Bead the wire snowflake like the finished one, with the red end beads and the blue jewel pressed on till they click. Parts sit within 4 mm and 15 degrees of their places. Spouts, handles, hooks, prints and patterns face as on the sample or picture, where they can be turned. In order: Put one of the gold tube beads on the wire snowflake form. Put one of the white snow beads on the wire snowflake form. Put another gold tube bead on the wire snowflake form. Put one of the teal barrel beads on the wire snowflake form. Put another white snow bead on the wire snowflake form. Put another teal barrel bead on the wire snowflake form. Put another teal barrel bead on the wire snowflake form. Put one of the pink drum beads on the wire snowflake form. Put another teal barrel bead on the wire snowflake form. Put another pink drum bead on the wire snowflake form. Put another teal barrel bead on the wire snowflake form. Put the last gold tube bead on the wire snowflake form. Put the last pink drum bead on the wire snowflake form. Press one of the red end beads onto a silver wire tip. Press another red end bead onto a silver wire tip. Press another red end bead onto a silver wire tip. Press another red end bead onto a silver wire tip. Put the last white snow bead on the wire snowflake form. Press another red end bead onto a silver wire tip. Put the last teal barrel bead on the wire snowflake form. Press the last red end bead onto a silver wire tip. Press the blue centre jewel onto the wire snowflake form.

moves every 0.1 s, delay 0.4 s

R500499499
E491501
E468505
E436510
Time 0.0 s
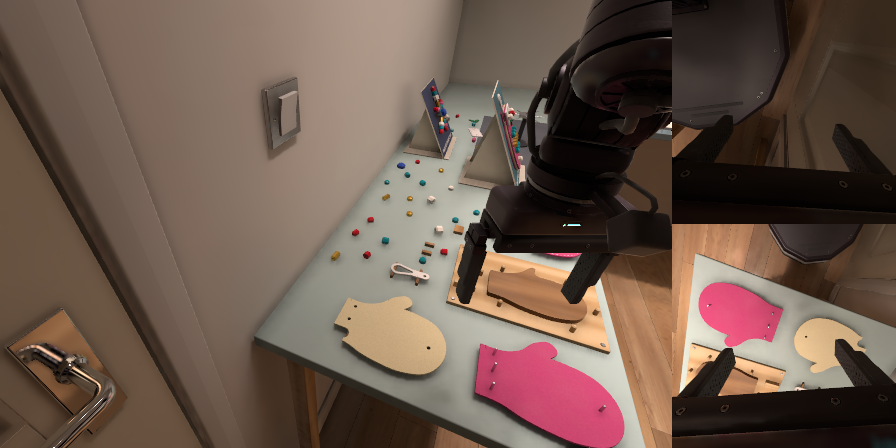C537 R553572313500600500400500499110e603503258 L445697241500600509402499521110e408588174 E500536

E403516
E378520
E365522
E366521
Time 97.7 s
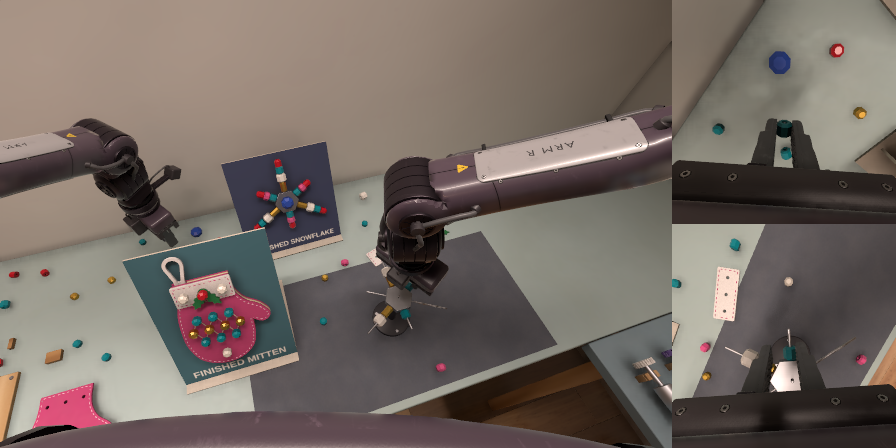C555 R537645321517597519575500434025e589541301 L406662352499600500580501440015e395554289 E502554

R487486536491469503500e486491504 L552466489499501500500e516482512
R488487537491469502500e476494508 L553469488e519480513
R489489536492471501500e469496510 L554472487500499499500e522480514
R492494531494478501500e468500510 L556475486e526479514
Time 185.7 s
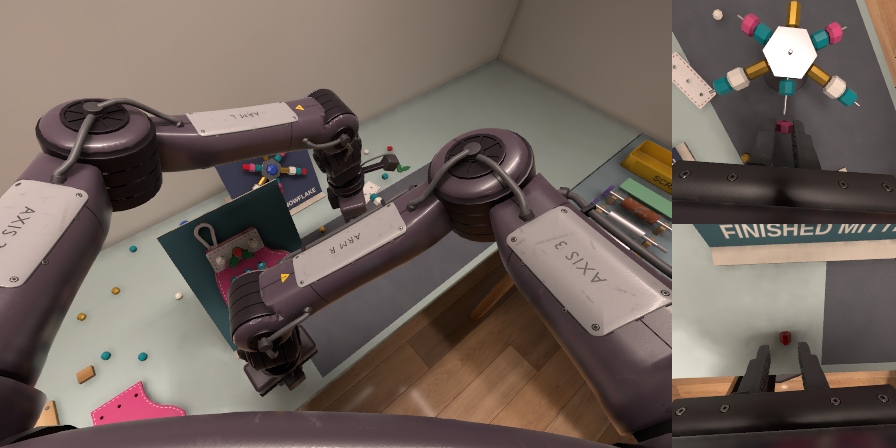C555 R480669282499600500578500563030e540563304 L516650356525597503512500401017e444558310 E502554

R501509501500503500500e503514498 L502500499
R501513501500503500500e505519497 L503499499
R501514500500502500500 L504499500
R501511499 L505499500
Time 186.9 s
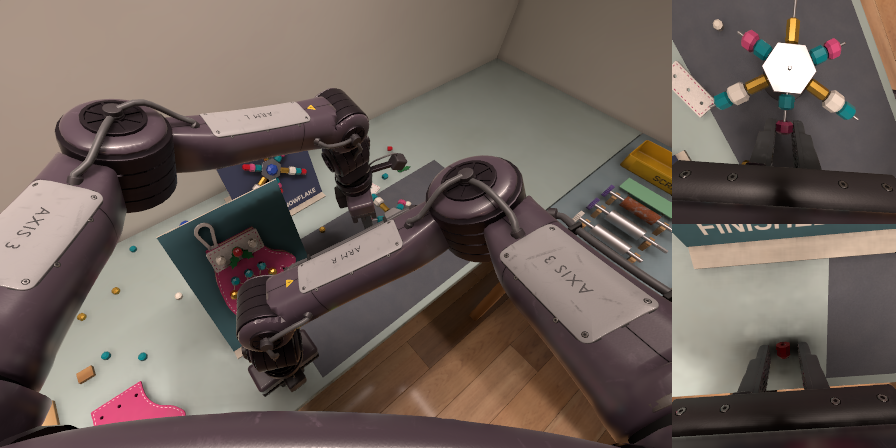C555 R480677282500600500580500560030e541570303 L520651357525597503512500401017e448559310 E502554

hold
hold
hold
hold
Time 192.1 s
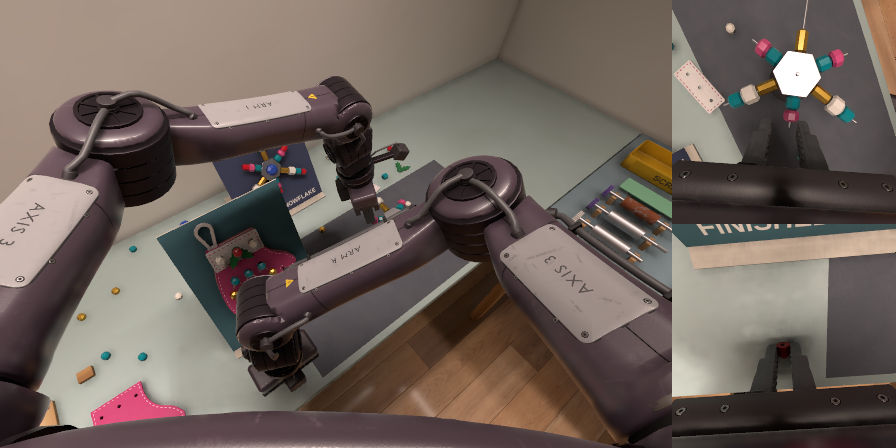C555 R480677282500600500580500560013e540570303 L519645360524597505519500402027e448556310 E502554

L442477510498473503500e470479494
L439482503498473503500e467479491
L438489496499474502500e463485488
L438495490499474501500e461489485
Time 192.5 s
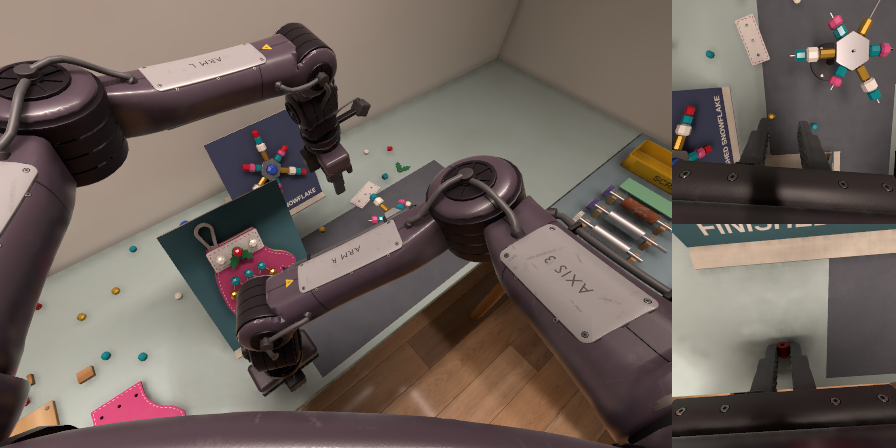C556 R480677282500600500580500560013e541570303 L499630368517598509551500414030e438549310 E502554

L438502484499475501500e458496481
L440505480499476501500
L442509475499477500500
L443511472500477500500
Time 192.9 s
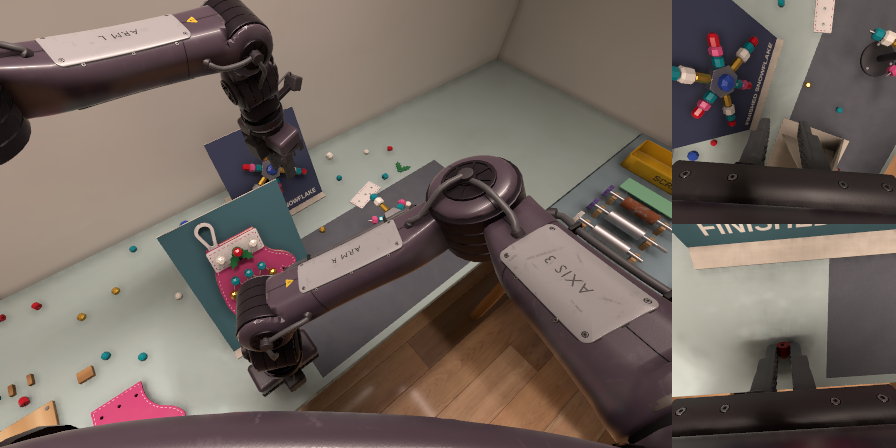C555 R480676282500600500580500560013e541570303 L472624369509599513581500442030e422540305 E502554

L444512470500477501500
L446512468499478501500
L448513466499477500500
L449513464499475500500
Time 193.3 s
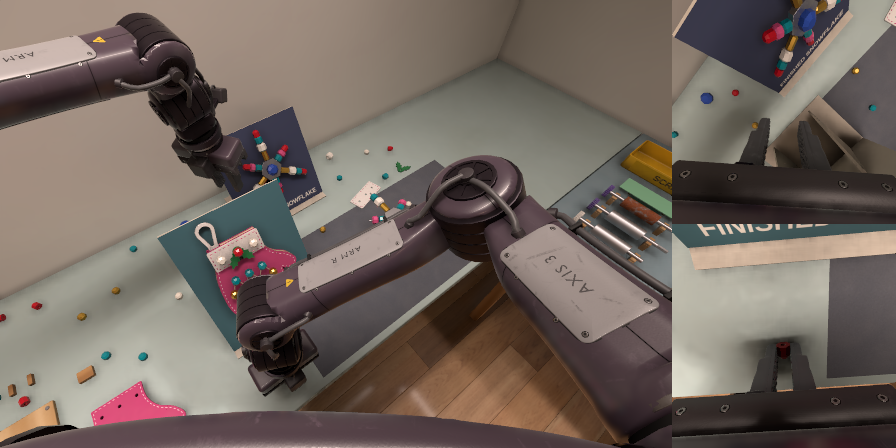C555 R480676282500600500580500560013e541570303 L445627360504599514597499475030e402540294 E502554

L450511462498473500500
L452509461498471500500
L454508462498469499500
L454508463497469499500
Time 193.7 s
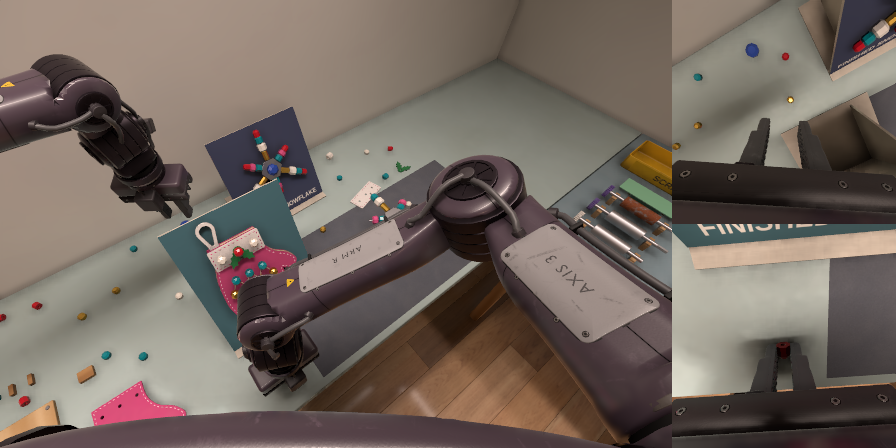C555 R481676282500600500580500560013e541570303 L421633346499599514599499511030e386545278 E502554

L453510465497469499500
L452512467497469498500
L450514469498470498500
L449515471499471498500
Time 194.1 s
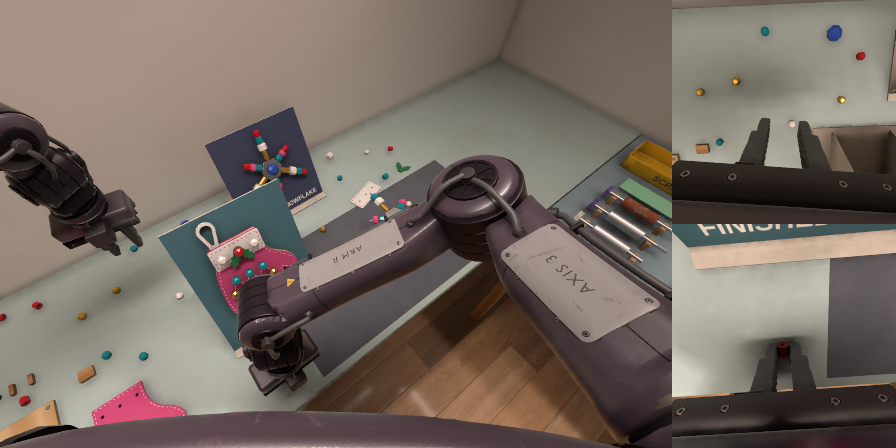C555 R481676283500600500580500560013e542570303 L400637329495599509584499554030e376549260 E502554

L449517473499472498500
L448518474499472499500
L447519475499473499500
L447520476500474499500
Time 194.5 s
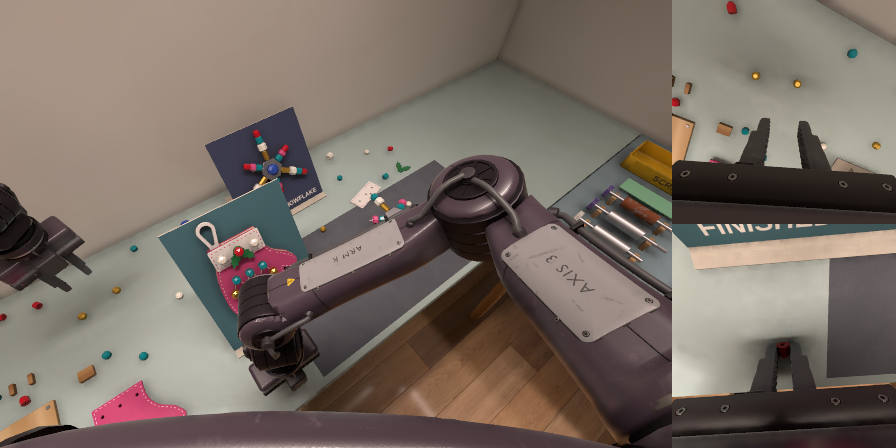C555 R481676283500600500580500560013e542570303 L378643315495600503551500586030e373551245 E502554

L446521477500475499500
L446521477500475499500
L448521479500476499500
L451520480501478500500
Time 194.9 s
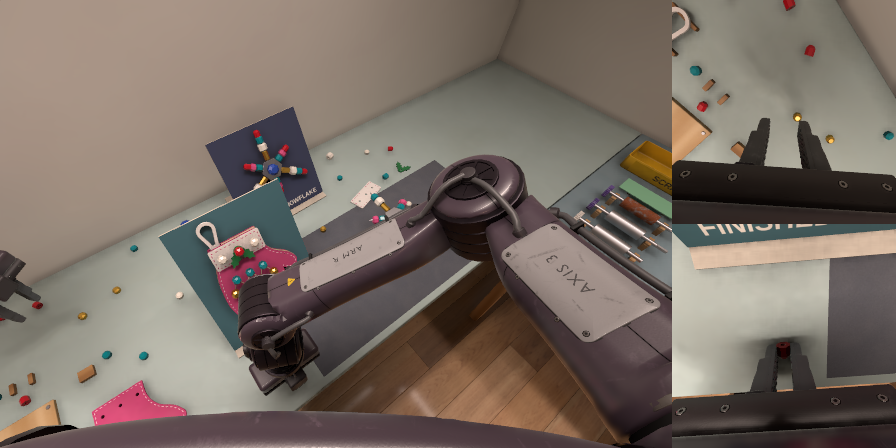C555 R481676283500600500580500560013e542570303 L354652304498600500511500599030e372552239 E502554

L459518484501482501500
L468515487500487500500
L480511491500492500500
L490506495501496501500
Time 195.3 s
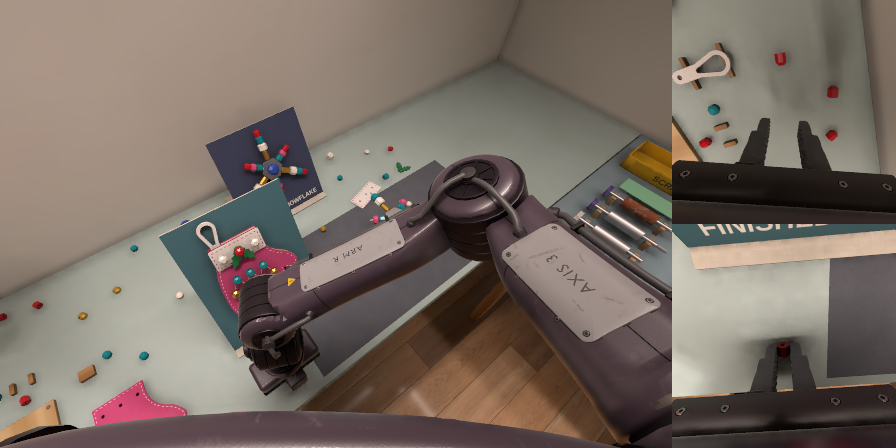C555 R481676283500600500580500560013e542570303 L330662295500600499473501596030e373554244 E502554

L497502497501498501500
hold
hold
hold
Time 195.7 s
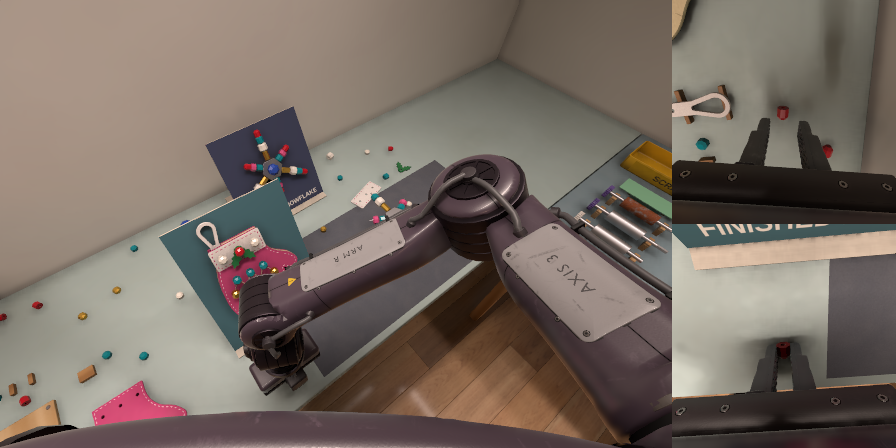C555 R481676283500600500580500560013e543570303 L318669290501600500457501590030e376560255 E502554

hold
hold
L502498498
L503497497
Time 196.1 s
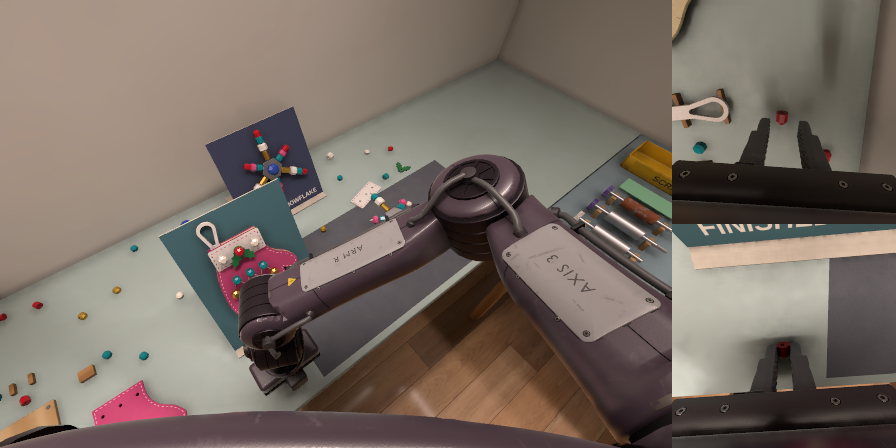C555 R481676283500600500580500560013e542570303 L317670290500600500456500590030e376561255 E502554

hold
hold
hold
hold
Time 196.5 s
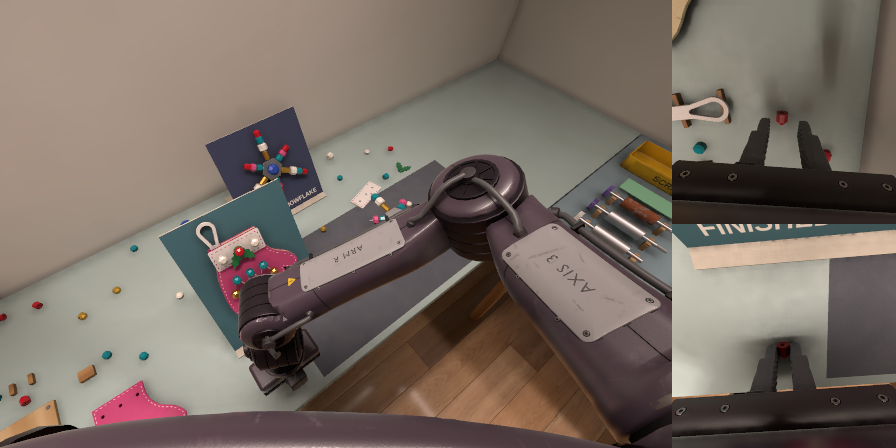C555 R481676283500600500580500560013e542570303 L317670289500600500456500590030e376561255 E502554

hold
hold
R502493500
R504485503501501500500
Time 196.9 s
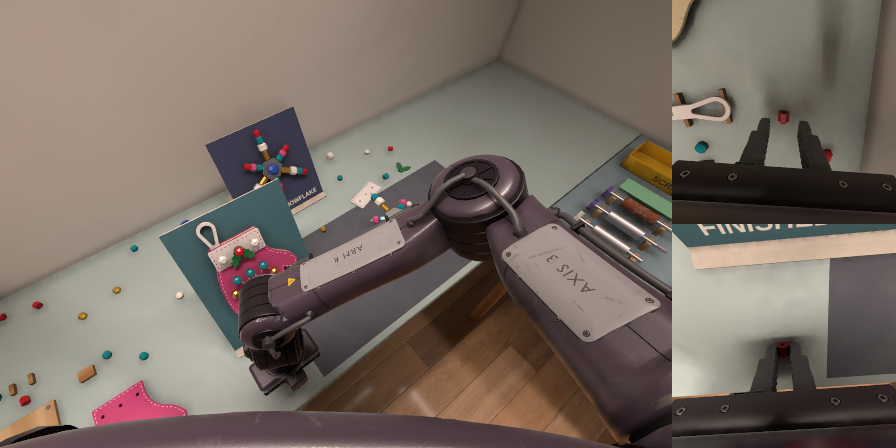C555 R481676283500600500580500560013e542570303 L317669289500600500456500590030e376561254 E502554

R512479512500505500500 L502498499
R522476521500509500500
R529476530500516500500
R534479536500522500500
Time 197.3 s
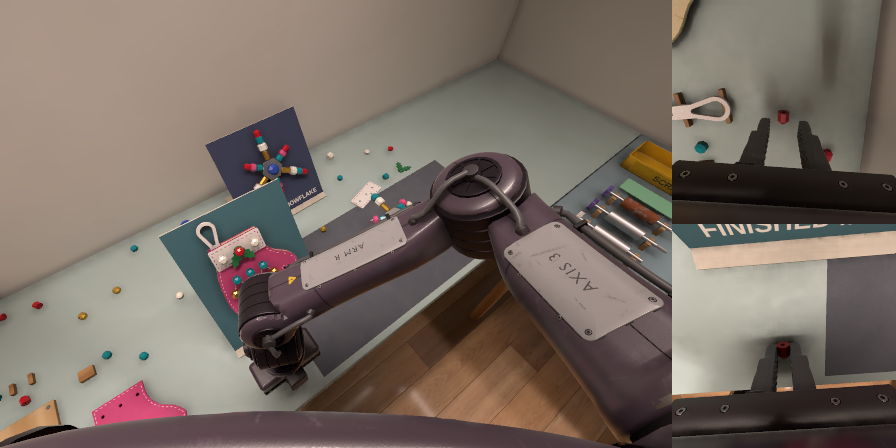C555 R481674283500600500580500560013e543570304 L317669289500600500456500590030e376561254 E502554

R536481537500526500500
R535481537500528500500
R535483536500528500500
R535484537500528500500
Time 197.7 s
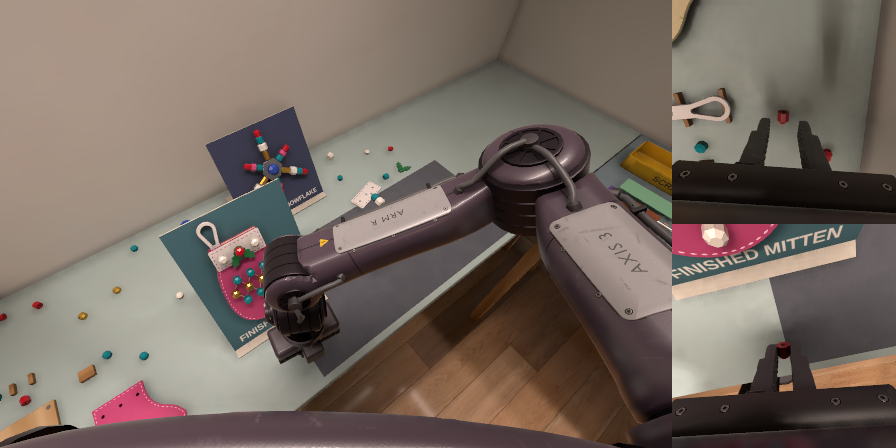C555 R491665294500600500590500544013e554563307 L317669289500600500456500590030e376561255 E502554

R535484537500527500500
R534485537500525500500
R531488534500521500500
R527491529500516500500
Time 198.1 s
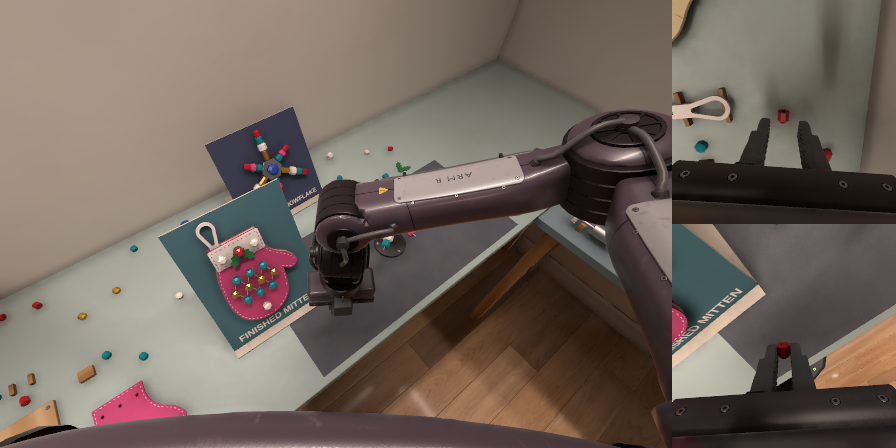C555 R506657311499600500600501503013e572558307 L317669289500600500456500590030e375561254 E502554

R519495522500510500500e506494498
R513498516501505499500
R508500510501502499500
R504501504
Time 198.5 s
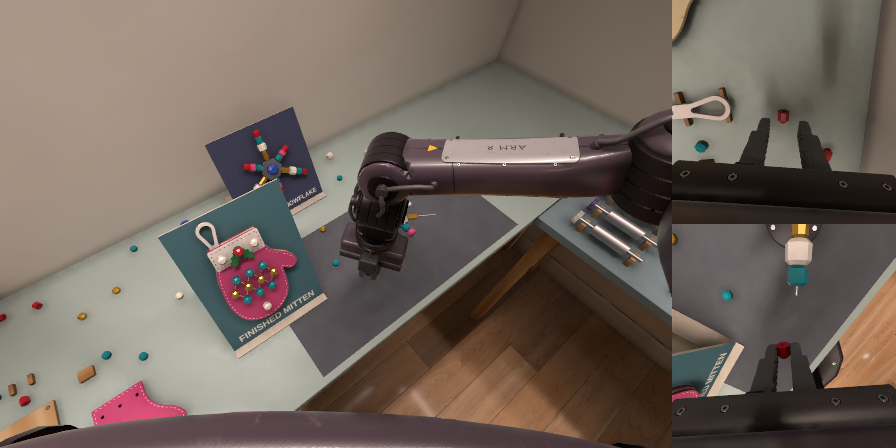C555 R520651327499600500595501468013e584555304 L317669289500600500456500590030e375561254 E502554

R503501501
hold
hold
hold
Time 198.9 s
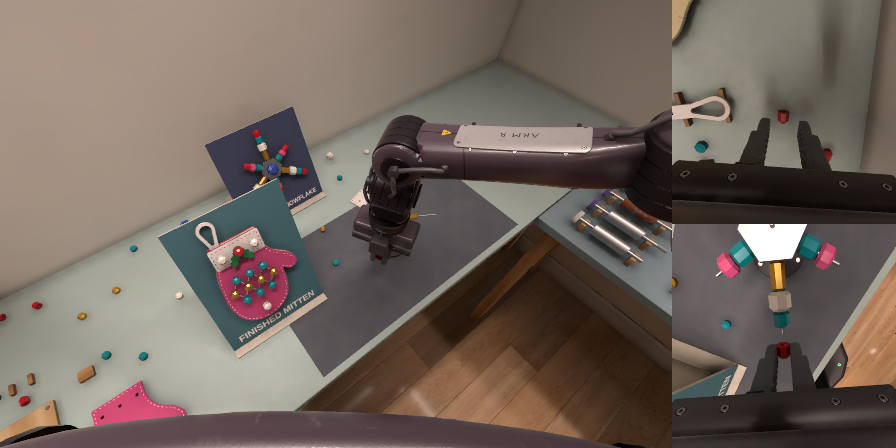C555 R525650334500600500592500461013e587554303 L317669289500600500456500590030e375561254 E502554

hold
hold
hold
hold
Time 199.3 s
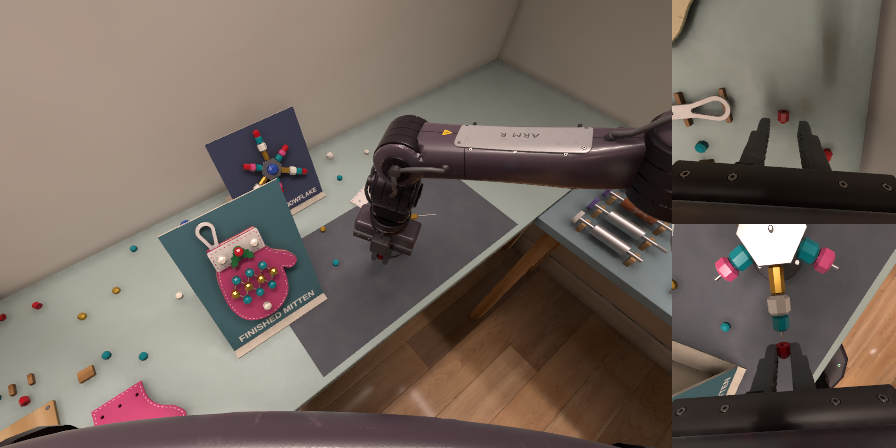C555 R525651334500600500592500461013e587554303 L317669289500600500456500590030e375561254 E502554

hold
hold
hold
hold
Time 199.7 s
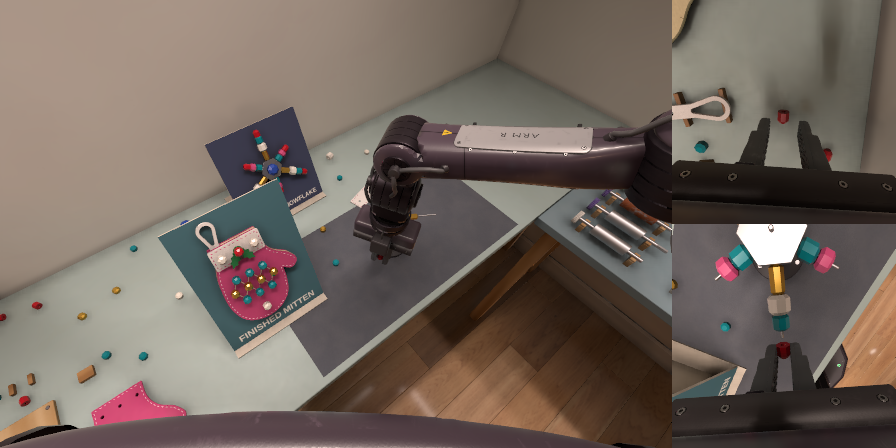C555 R525651334500600500592500461013e587554303 L317669289500600500456500590030e375561254 E502554

hold
hold
hold
R501499500
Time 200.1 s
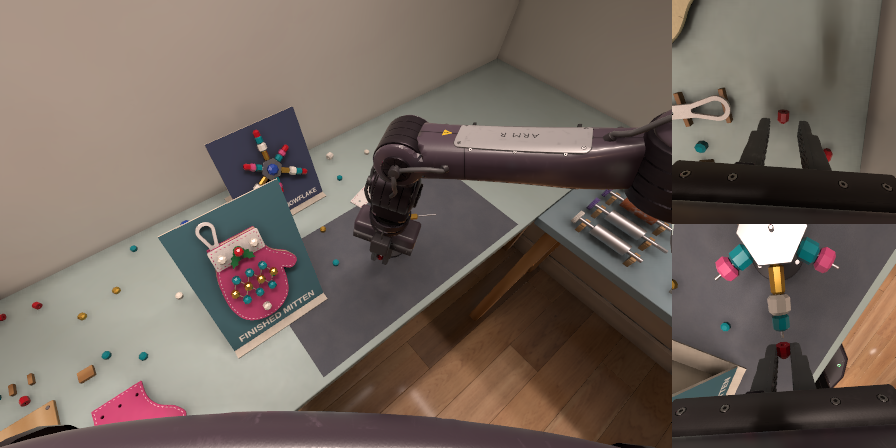C555 R525651334500600500592500461013e587554303 L317669289500600500456500590030e375561254 E502554

R502499501
R502499502
R503500503
R503500503
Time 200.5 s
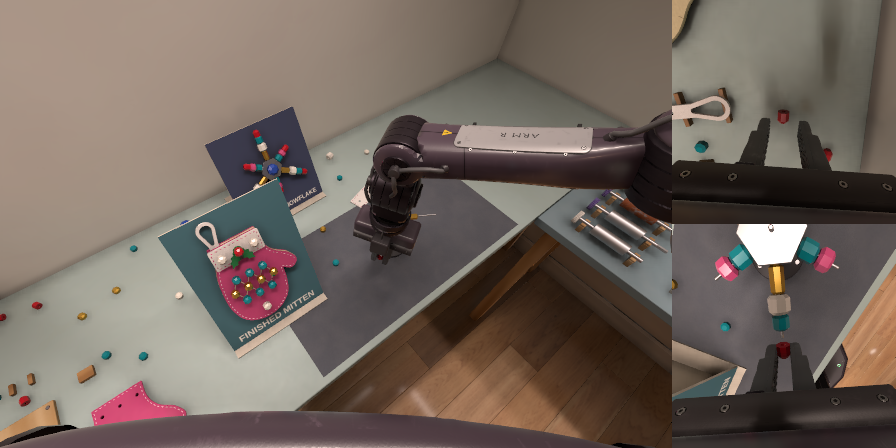C555 R525651334500600500592500461013e587554303 L317669289500600500456500590030e375561254 E502554

R503499503
R502499503
R502499502
R503500503
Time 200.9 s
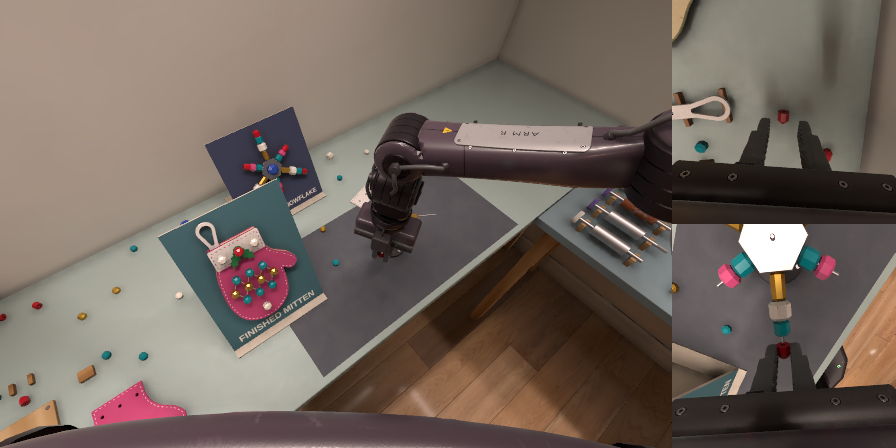C555 R526651335500600500592500461013e586554303 L317669289500600500456500590030e375561254 E502554

R504500505
R504499505
R505499508
R505499509
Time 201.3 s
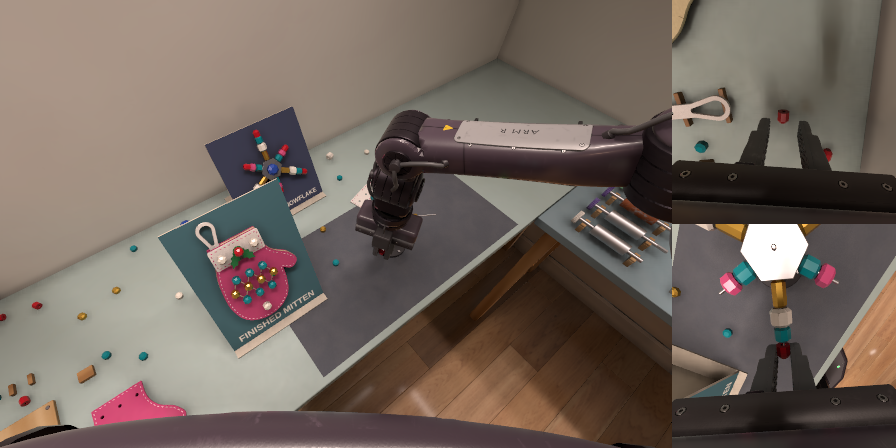C555 R526651337500600500592500461013e586554303 L317669289500600500456500590030e375561254 E502554

R506500511
hold
R506500512
hold
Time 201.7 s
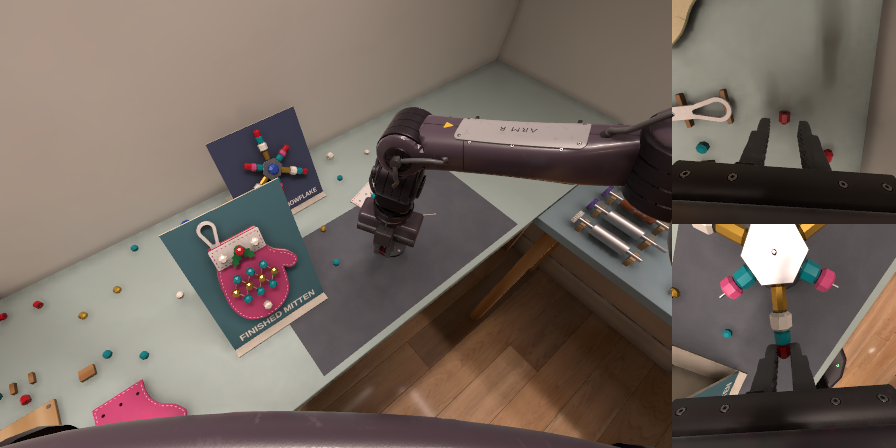C555 R527651338500600499592500461013e586554304 L317669290500600501456500590030e376561256 E502554

hold
hold
hold
hold
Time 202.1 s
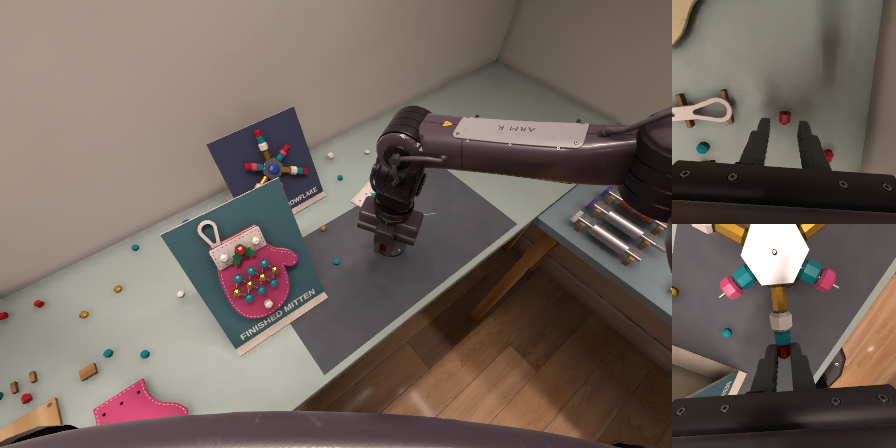C555 R527651339499600498592500462013e586554305 L317669290500600501456500590030e376561257 E502554

hold
R505500509
R503500505
R502499502
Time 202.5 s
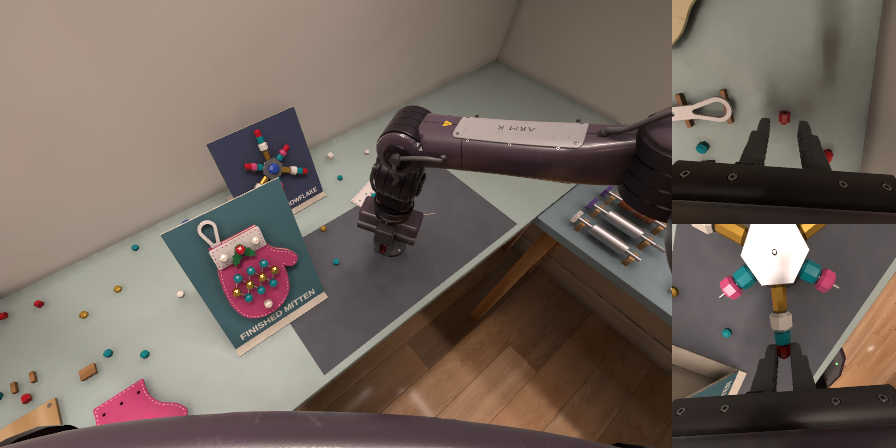C555 R527651339499600497592500462013e586554305 L317669291500600501456500590030e376561257 E502554

R501499499
R500499498
R500499497
L501499498500500500500
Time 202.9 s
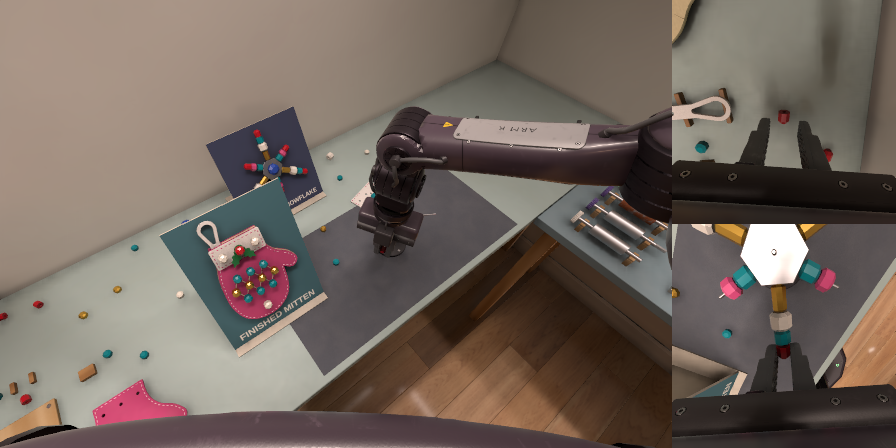C555 R527651338500600499592500461013e586554304 L317669290500600500456500590030e376561256 E502554

hold
hold
hold
hold
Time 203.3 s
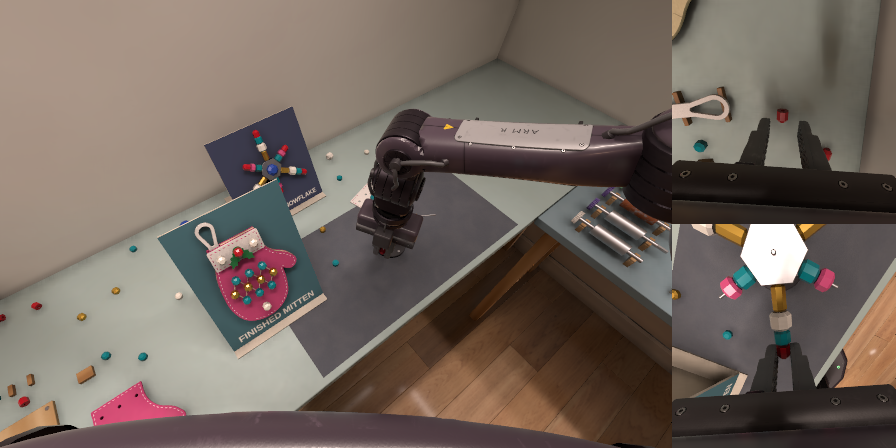C555 R526651337500600500592500461013e586554303 L317669289500600500456500590030e375561254 E502554

R500499497500500501510 L502503498
R500499498 L503508498500499500500
L503512498
L503513499e504509510
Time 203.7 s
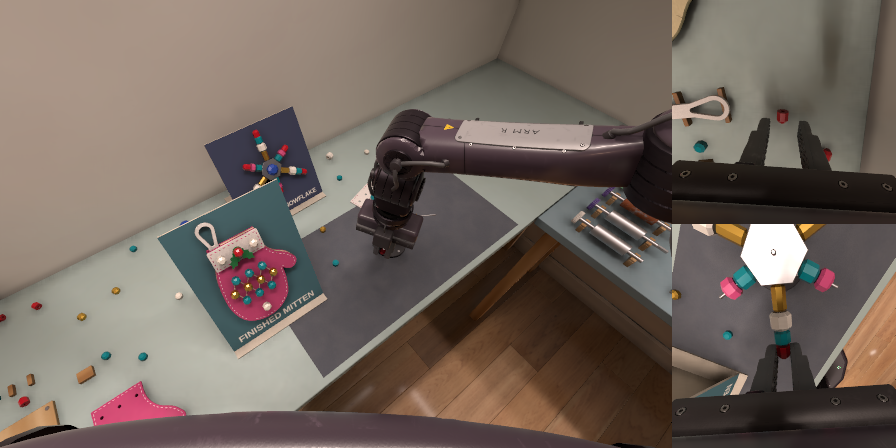C555 R526651337500600501592500461013e586554303 L317669289500600500456500590030e375561254 E502554

R501500499 L502510499
L502505500
hold
R501499499 L502499499
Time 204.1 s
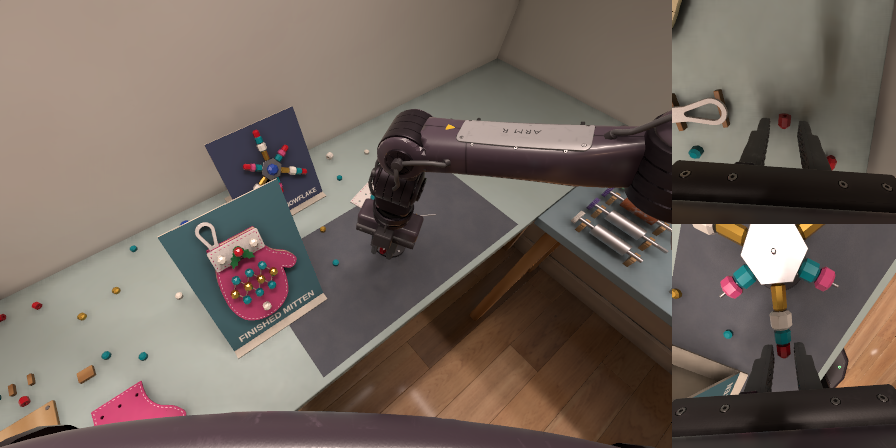C555 R526651337499600500592501461023e587554303 L317674289500600500455500589030e376563256 E502554

L501498498500500500470
hold
hold
hold
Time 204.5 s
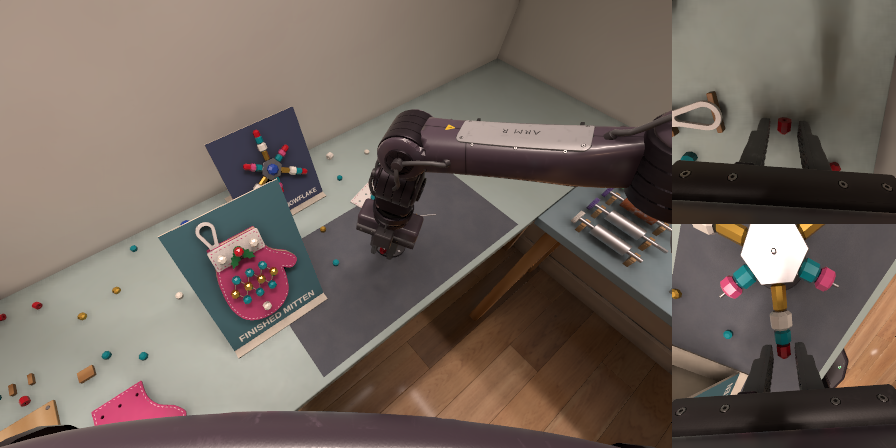C555 R526651337499600500592501461023e587554303 L318676289500600500455500589030e377565258 E502554

hold
hold
hold
hold
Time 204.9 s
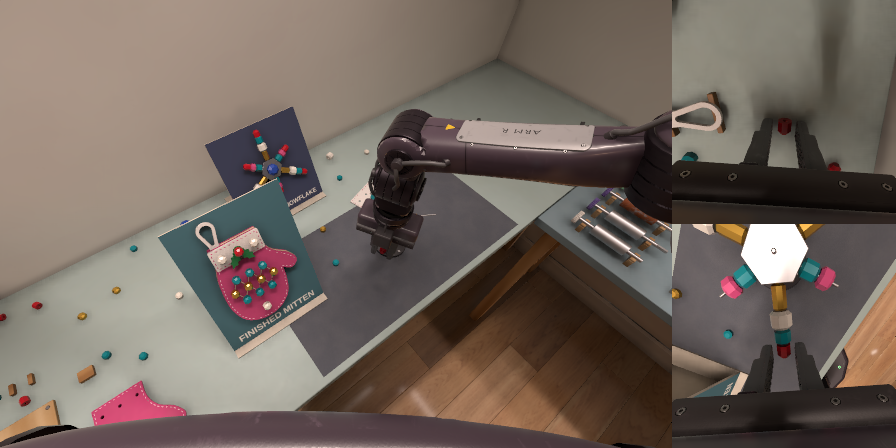C555 R526651337499600500592501461023e587554303 L318676289500600500455500589017e377565258 E502554

hold
hold
hold
hold
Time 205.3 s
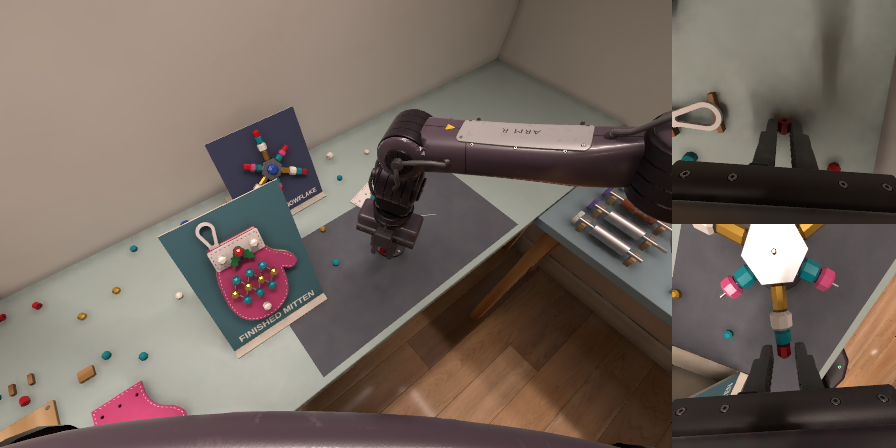C555 R526651337499600500592501461023e587554303 L318676289500600500455500589013e377565258 E502554

hold
hold
hold
hold
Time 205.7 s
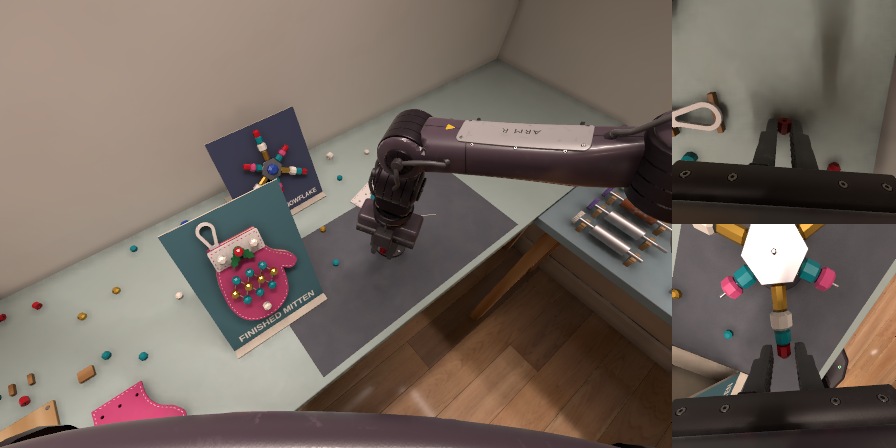C555 R526651337499600500592501461023e587554303 L318676289500600500455500589013e377565258 E502554

hold
hold
hold
hold
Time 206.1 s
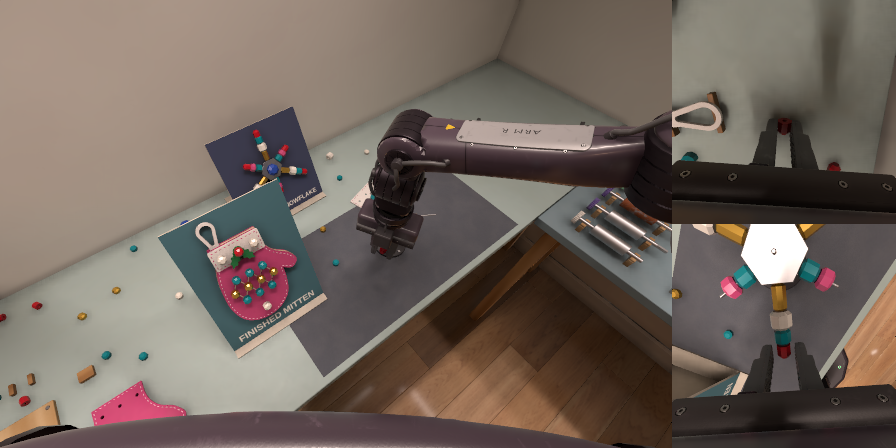C555 R526651337499600500592501461023e587554303 L318676289500600500455500589013e377565258 E502554

hold
hold
hold
hold
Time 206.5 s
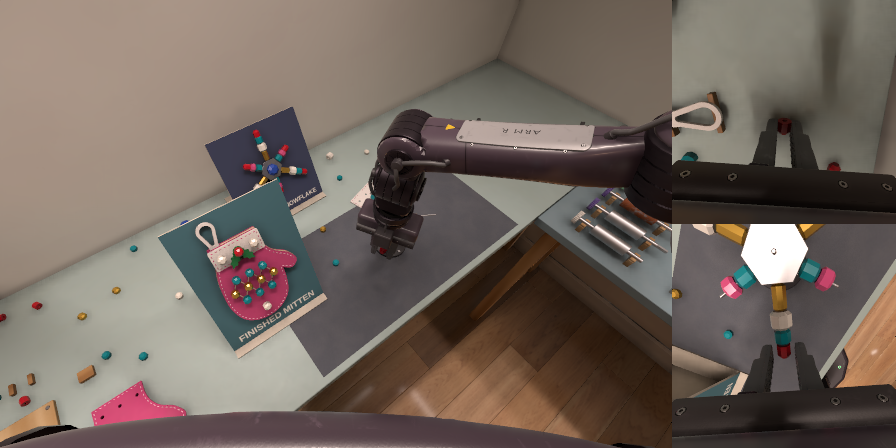C555 R526651337499600500592501461023e587554303 L318676289500600500455500589013e377565258 E502554

hold
hold
hold
hold
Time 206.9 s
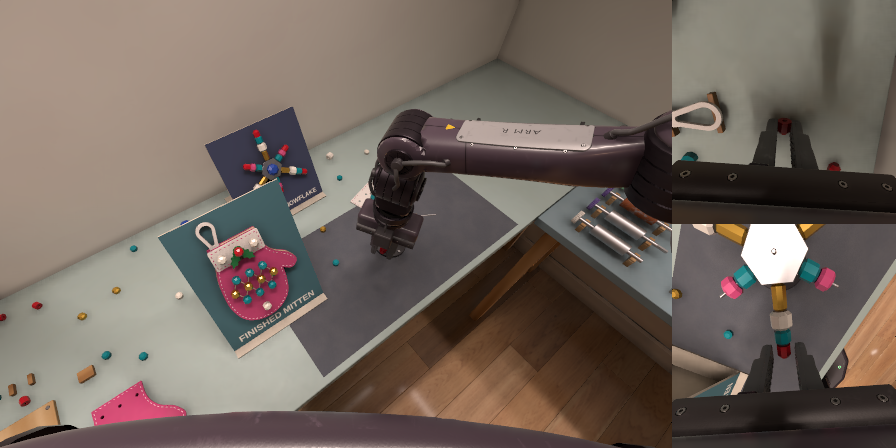C555 R526651337499600500592501461023e587554303 L318676289500600500455500589013e377565258 E502554

hold
hold
hold
hold
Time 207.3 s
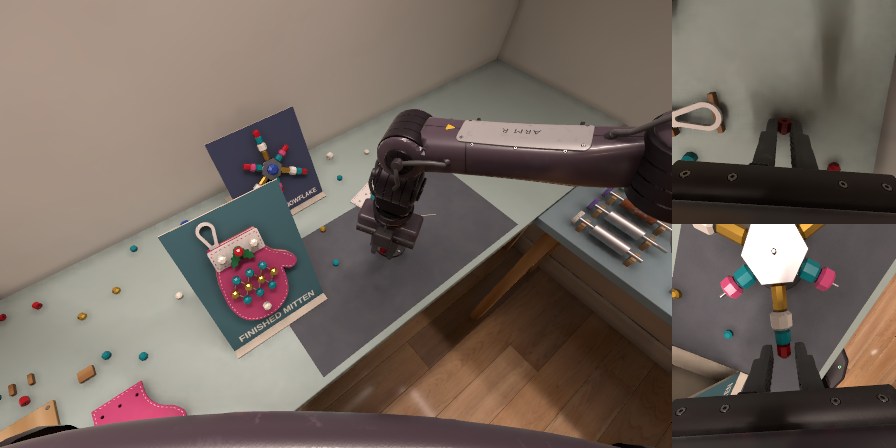C555 R526651337499600500592501461023e587554303 L318676289500600500455500589013e377565258 E502554

hold
hold
hold
hold
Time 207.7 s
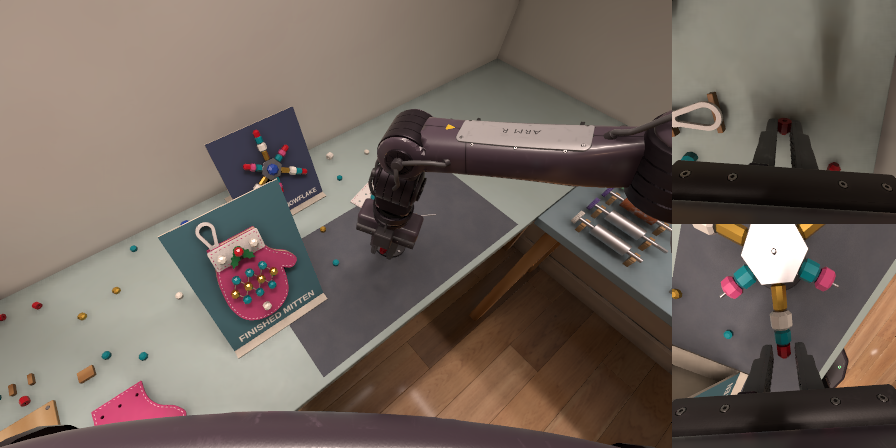C555 R526651337499600500592501461023e587554303 L318676289500600500455500589013e377565258 E502554

hold
hold
hold
hold
